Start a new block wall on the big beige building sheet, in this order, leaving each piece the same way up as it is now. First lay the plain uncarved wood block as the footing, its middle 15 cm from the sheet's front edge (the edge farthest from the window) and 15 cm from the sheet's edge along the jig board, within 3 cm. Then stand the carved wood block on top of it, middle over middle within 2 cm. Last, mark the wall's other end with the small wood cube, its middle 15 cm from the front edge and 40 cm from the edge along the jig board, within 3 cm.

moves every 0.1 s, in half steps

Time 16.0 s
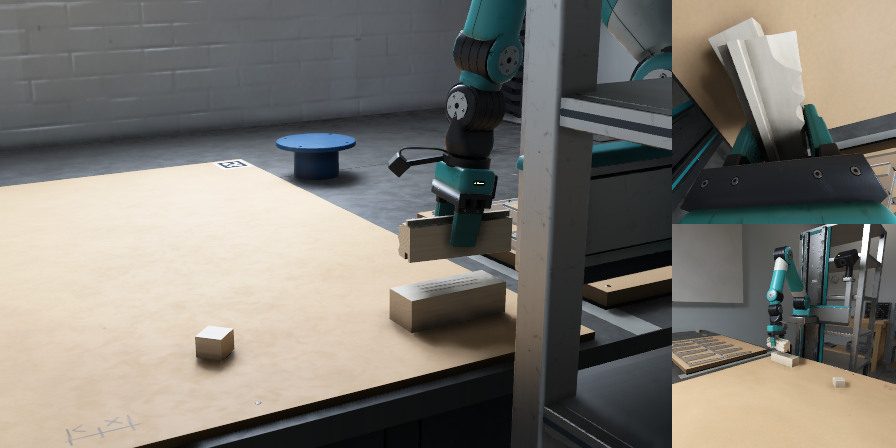C516 R543598569487599496469500595047e563473555

R484506441499474498500
R490506469497486499500
hold
hold
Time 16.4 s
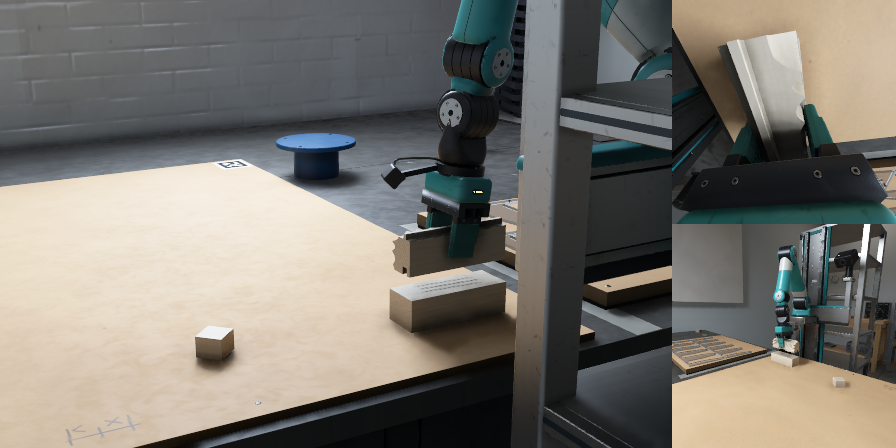C516 R540599559488599493454500589047e559473552

hold
R502514499
R502528499
R502534499
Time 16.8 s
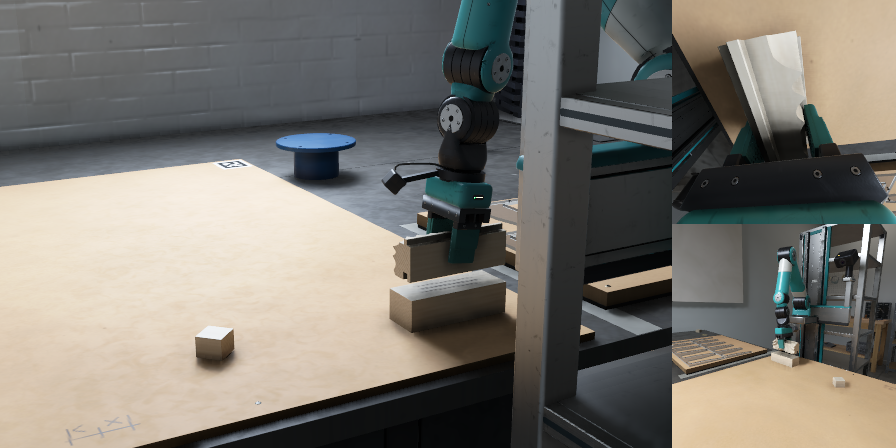C516 R540601559488599493454501589047e557476554

R501528497
R501522497
R500514500
hold
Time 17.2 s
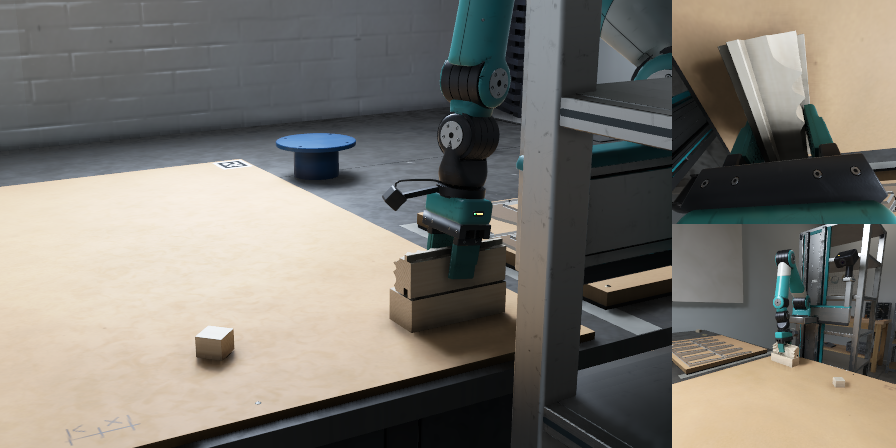C516 R540607558488599493454501589047e555480556

R500502500501500502540
R500502500501500502540
R500502500500500500540
R500500500500500500522
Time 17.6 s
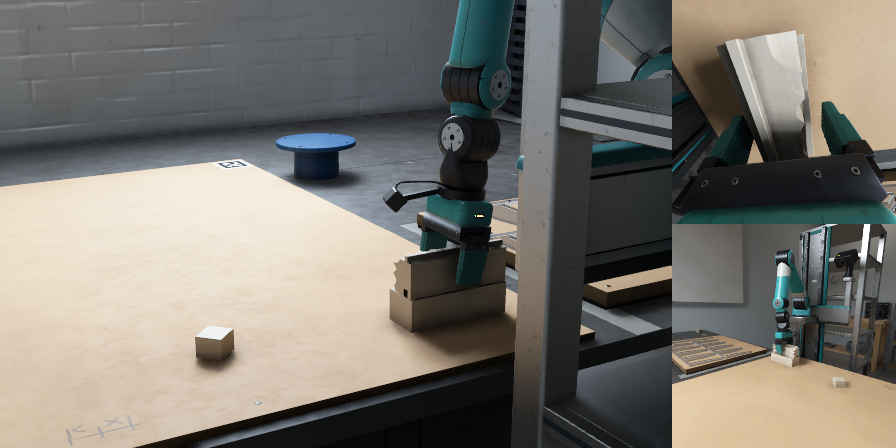C516 R540607558487599493454500589090e554480557

hold
hold
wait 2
R468498488
R437498475499502498500
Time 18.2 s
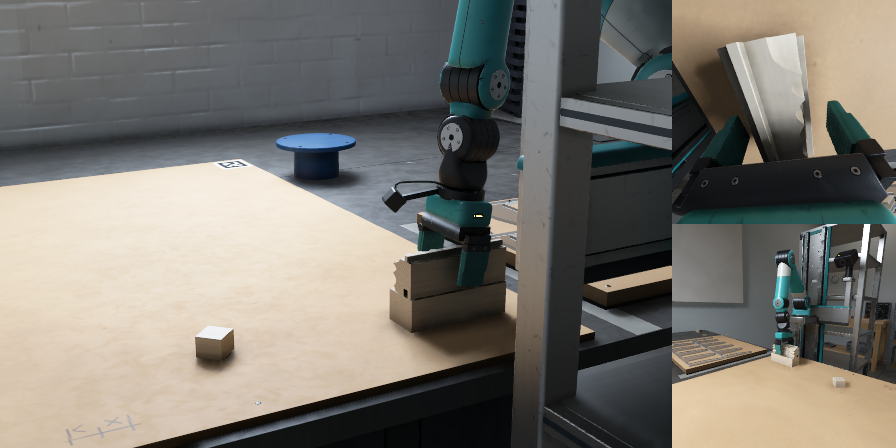C516 R538607558487599493454500589094e553480555

R408500466501512497500
R399500461502526495500
R390500457502532495500
R389500458500534496500
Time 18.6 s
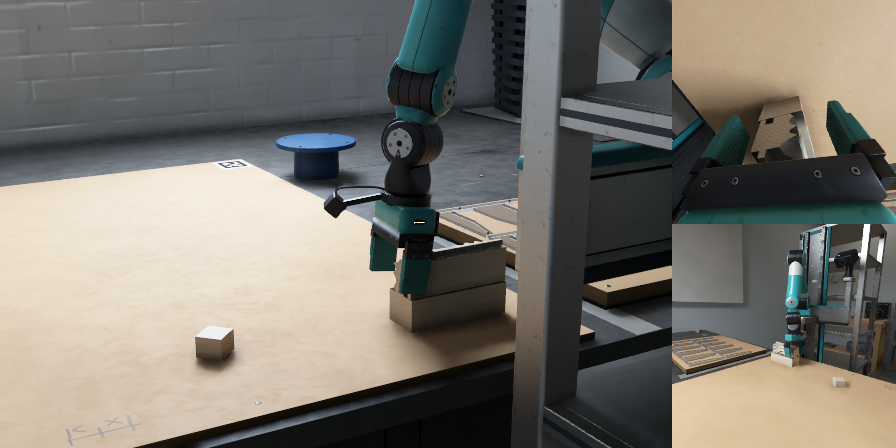C516 R518607550490599496468501595094e541482543

R389502458500534496500
R389502455501534493500
R390506457501534493500
R391508459500534496500
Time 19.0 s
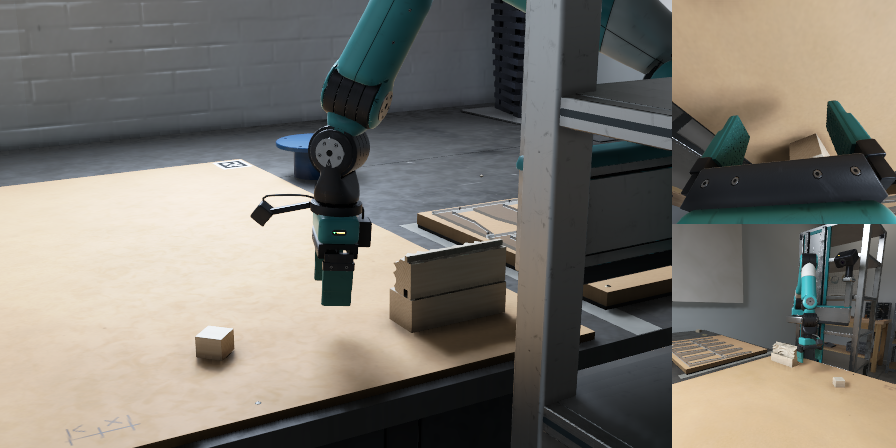C516 R495608541494600498492501600094e531488531

R391510459500534496500
R391510459502534495500
R394510460502534495500
R396510459500532496500
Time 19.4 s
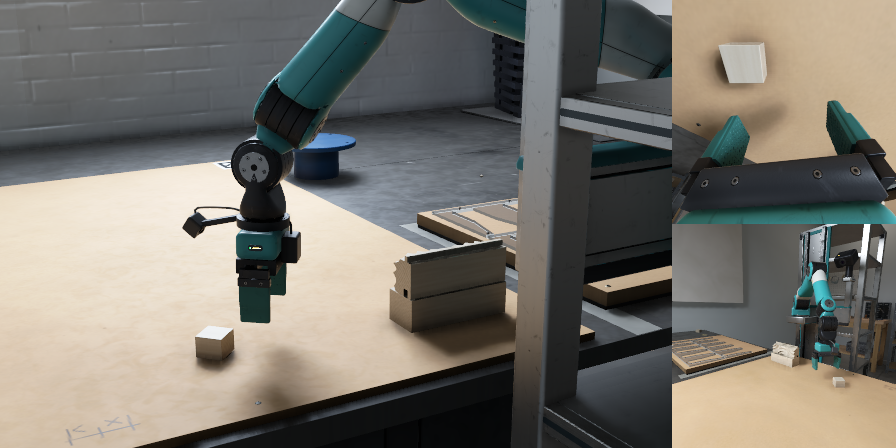C516 R475610534497600500513501599094e522500523

R414508467501526497500
R437508477501518497500
R467504489500510500500
R486502496
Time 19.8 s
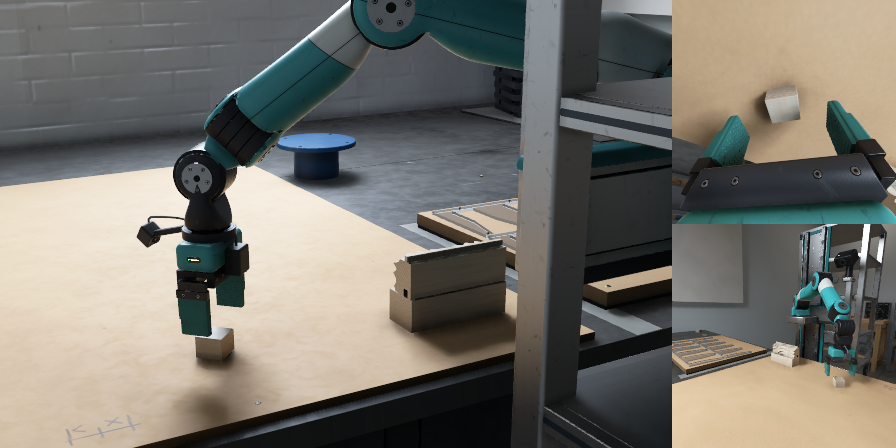C516 R458611528501600500531500595094e517511519

hold
R500500500500500500500
hold
hold
R500518500
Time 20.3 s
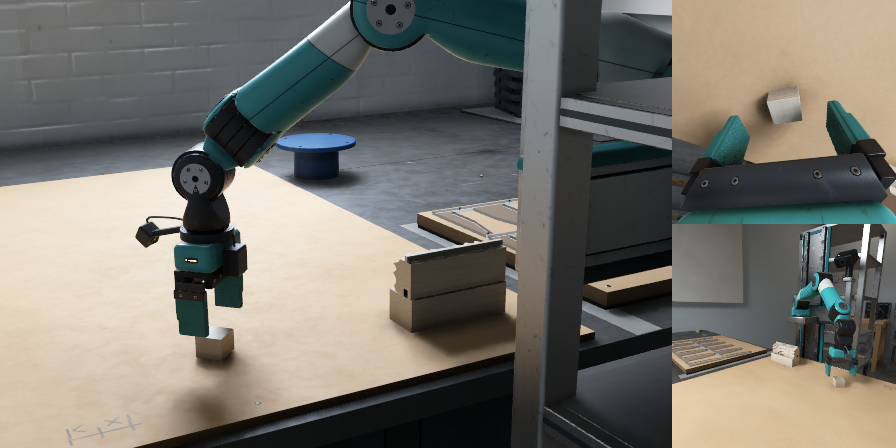C516 R458611528500600500531500595094e517511519

R501536502
R501544502
R501538502
R500528500
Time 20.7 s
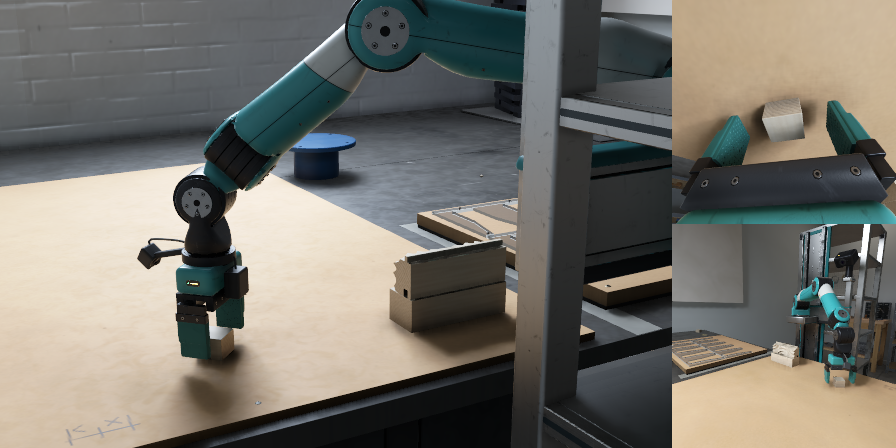C516 R458619528500600500531500595094e516517519

R500518500500500500460
R500510500500500500460
R500506500500500500460
R500502500500500500460
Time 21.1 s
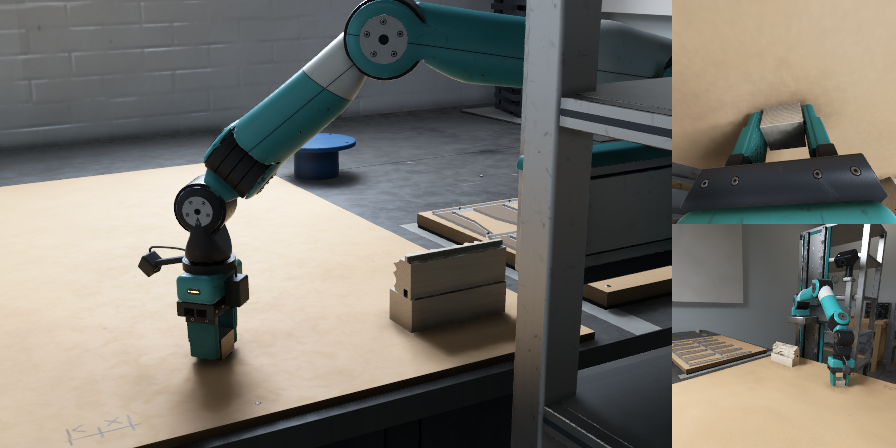C516 R458622528500600500531500595044e515519519

R500500500500500500460
R500500500500500500490
R500500500500500500490
R500500500500500500490
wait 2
R507476501
R519456501
R548456504
